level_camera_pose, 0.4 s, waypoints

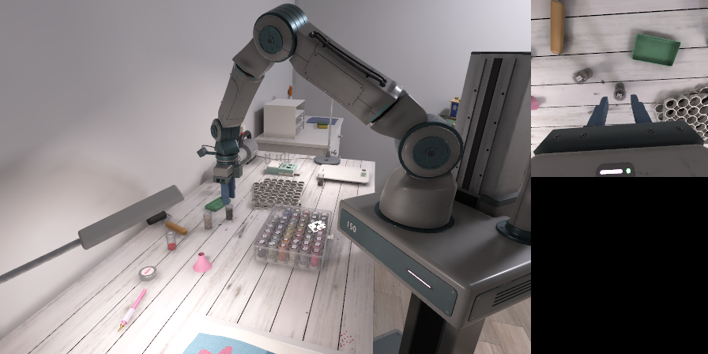R -118 445 926, 0 100 0, 27 0 96, 40. Base. Camera 1276, 0 37 93, 100 0 0
R470611482500600500527500596040 B500500500

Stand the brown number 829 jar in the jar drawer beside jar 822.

R470616482
